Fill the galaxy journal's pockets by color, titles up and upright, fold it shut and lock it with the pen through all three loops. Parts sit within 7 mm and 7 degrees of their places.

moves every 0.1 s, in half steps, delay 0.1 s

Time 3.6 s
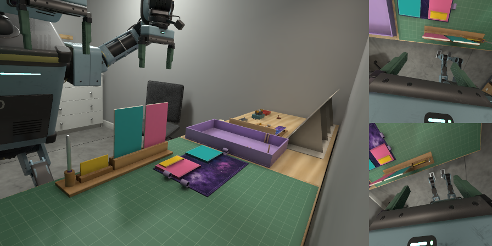C517 R430505382500600500432500427110e366473345 L476511450500600500431500427110e453477521

hold
B498502500
B492507500
B483513500
B474519500
B467525500
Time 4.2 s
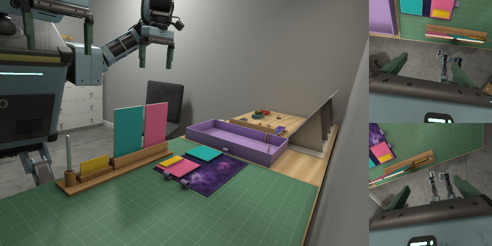C517 R429505390500600500432500427110e365473353 L475511457500600501431501427110e452477529

B462529500
B458532500
B456534500
B456535500
B457534500
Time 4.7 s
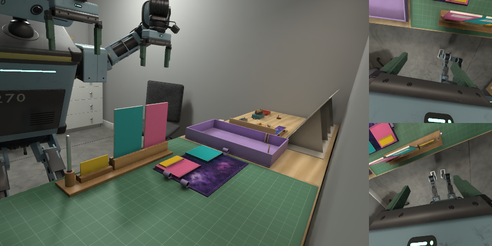C517 R424505419500600500432500427110e360473381 L471511486500600500431500427110e448477557

B459531500
B464528500
B470523500
B477518500
B485512500
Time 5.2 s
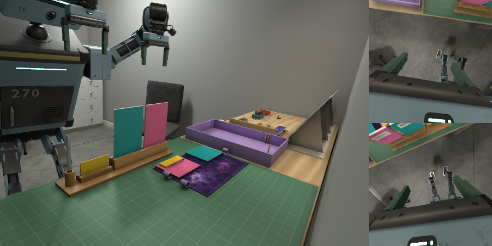C517 R421505442500600500432500427110e357473404 L467511510500600500431500427110e444477580

B493505500
hold
hold
hold
hold
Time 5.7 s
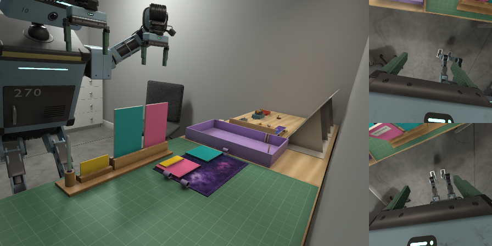C517 R420505443500600500432500427110e356473406 L467511511500600500431501427110e444477582

hold
hold
hold
hold
L502500502
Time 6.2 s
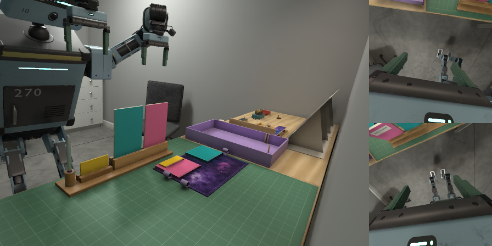C517 R420505444500600500432500427110e356473406 L467511511500600500431500427110e444477582

L503502505500498498500
L506504507498496498500
L510504510497494497500e494506511
L515506513495492497500e493506514
L516508517495492497500e492510518
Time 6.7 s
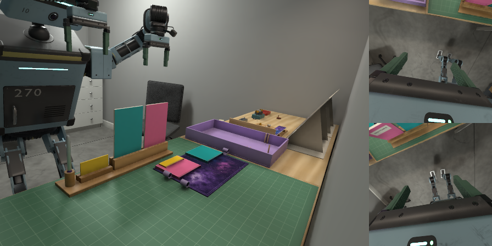C517 R420505444500600500432500427110e356473406 L469512514503600498435500424110e443479585

L518510519495490495500e494516522
L521512520494488493500e493518524
L521514522492488493500e491522526
L523516522492488493500e493526526
L525518521491486494500e493530526
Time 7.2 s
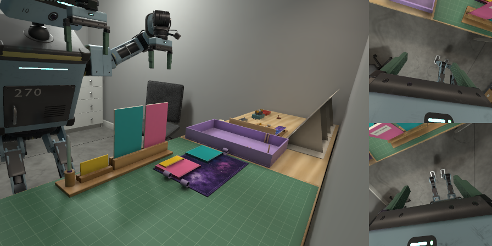C517 R420505444500600500432500427110e356473406 L475516519508599492443498418110e441485591

L525522521491486494500e493532526
L525526519491488494500e495536526
L526526515491488494500e499538523
L526530509489490494500e500540520
L526532505489490494500e502544518
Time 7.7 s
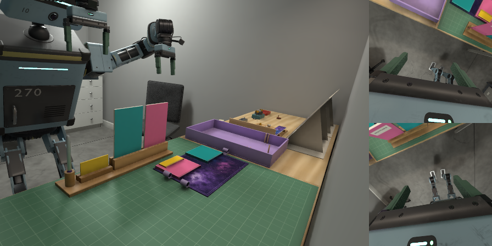C517 R420505444500600500432500427110e356472406 L482523524515597484453493412110e440495598

L522532499488492492500
L523534491488494492500e506546511
L521532483488494492500e511544504
L520532477488496492500e514546499
L518530470488498492500e517544494
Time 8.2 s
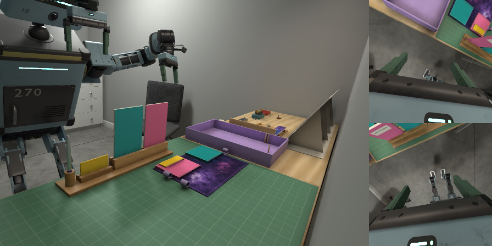C517 R420505444500600500432500427110e356473406 L488531521523594474457485411110e442507600

L514526460488500492500e520540490
L510522453488504490500e522538487
L510518449489504488500e525536482
L506512443491506488500
L504508440491508488500
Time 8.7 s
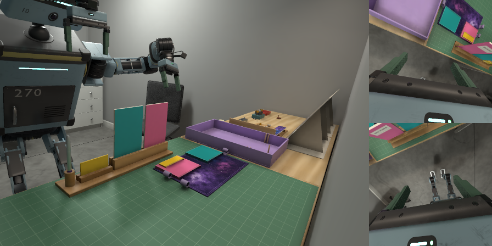C517 R420505444500600500432500427110e356473406 L491537508531588464453481414110e449517595

L501504438491508488500e525518474
Re500496500 L497498437491508486500e525510472
L495496436491510486500e524504470
Re500498500 L492488432492512483500e526500468
Re498498502 L489486437494512483500e524494468
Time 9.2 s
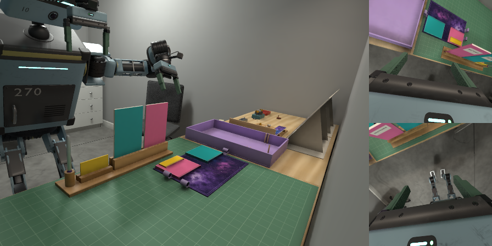C517 R420505444500600500432500427110e356472406 L490537493537581455445480419110e454520589

L488486441494510483500e522494471
Re500500502 L486484446495510485500e519490472
L485482450495510485500e519488474
Re500502500 L486482454495510485500e513484475
L485484458497510484500e510482478
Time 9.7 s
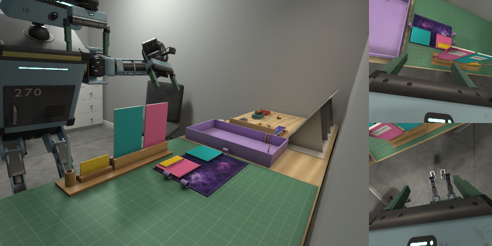C517 R420505444500600500432500427110e356472407 L487532476545572447434487426110e461517579

L486482464497508486500e510482478
L487484468498508488500e508484480
L488486472498508488500e505482485
L489488476498506488500e504482489
L490488480500504490500e505484487
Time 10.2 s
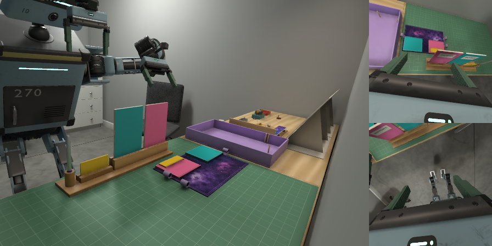C517 R420505444500600500432500427110e356472407 L483528468549565442428494431110e463512574

L490490484500504492500e504488491
L496494489499504494500e501492496
L496496493
L497498497500502498500
hold
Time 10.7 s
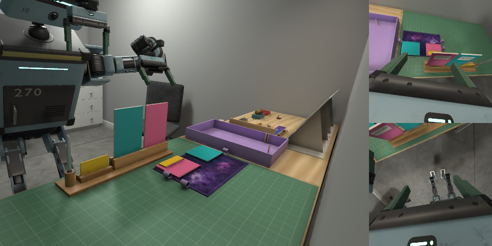C517 R420505444500600500432500427110e356472407 L482526465551562440425497433110e463510572

L500498500
hold
hold
L499512494495502495500
L497526486485504489500
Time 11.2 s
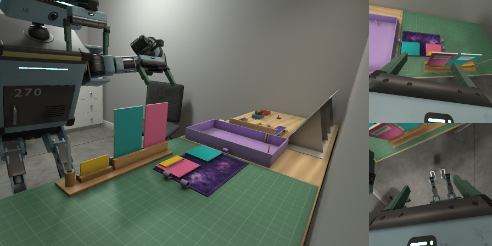C517 R420505444500600500432500427110e356472407 L482527464551560439425497434110e463511573

L493542479478508482500
L491550475471510478500
L488552474468510476500
L487550476471510478500
L485548477471512478500
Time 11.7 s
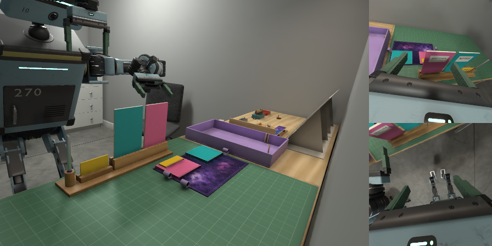C517 R420505444500600500432500427110e356472407 L479540458555533423420497441110e462521576

L487546478471510478500e500554498
L488544480473510477500e499562494
L488540482475508479500
L489530488480506484500
L492518493488504490500
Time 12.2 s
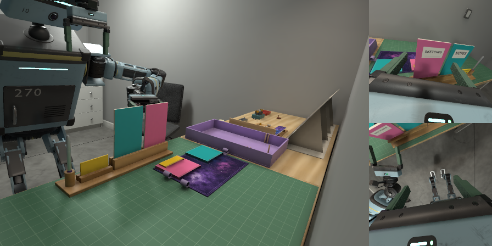C517 R420505444500600500432500427110e356472407 L476551453552504415415499448110e462534574

L495506497495502495500
hold
hold
hold
L509496484
L518492468498500498500
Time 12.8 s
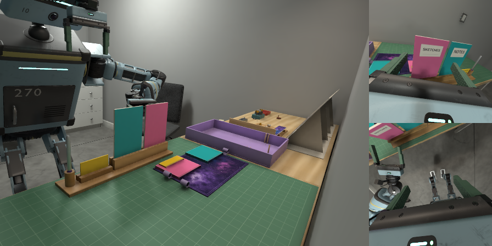C517 R420505444500600500432500427110e356472407 L476552453551501414414500449110e463535573

L525492456
L528496451498498500500
L528498451
L525498456500498500500
L518500470502496500500
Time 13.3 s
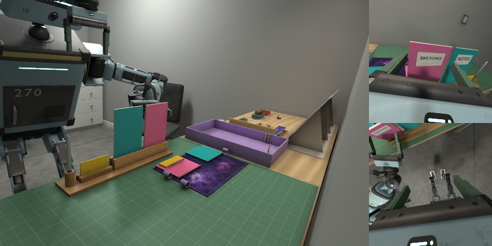C517 R420505444500600500432500427110e356472407 L483550440552499415415499448110e466539561

L509500486500492500500
L504500499500482500500
L499500506500476500500
L495500507500476500500
L497500507500482500500
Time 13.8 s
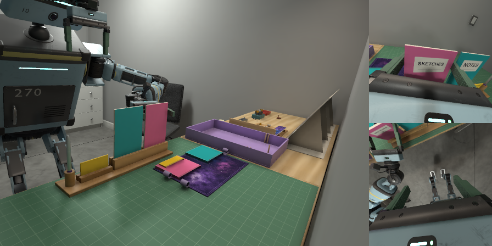C517 R420505444500600500432500427110e356472407 L485550438564499423423499436110e468542554

L499500504500490500500
L500500502500496500500
hold
L500500500500500500492
hold
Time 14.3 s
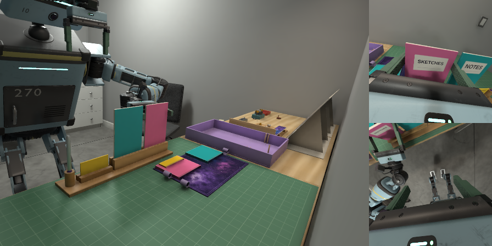C517 R420505444500600500432500427110e356472407 L484550439569499427427499431110e468543553

hold
hold
L500500500500500500492
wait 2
L500478500
L500454500e506474501
L502436502500500502500e508462500
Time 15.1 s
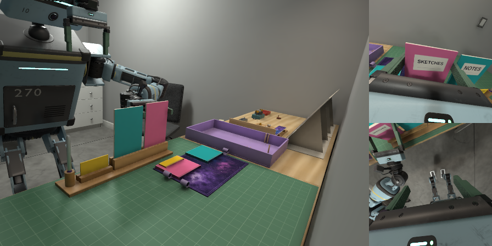C517 R420505444500600500432500427110e356472407 L484545439569500427427499431108e468540553

L506432501503500505500
L516428499512500516500
L526426499518498527500
L530422496524498534500
L527422492524498536500
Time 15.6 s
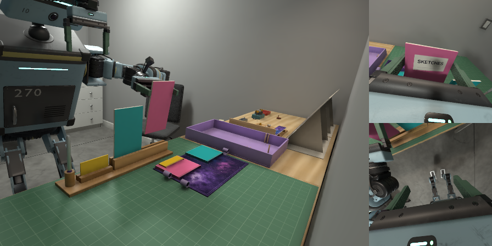C517 R420505444500600500432500427110e356472407 L489526439567521429428494430108e470526552

L524420487524496538500e507440454
L524416479527492539500
L523418473527492539500
L513438477521494532500
L507460484513496522500
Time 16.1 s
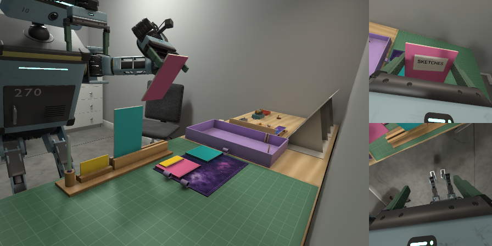C517 R420505444500600500432500427110e356472407 L495506433556558441435487425108e471509534

L505480493
hold
hold
hold
hold
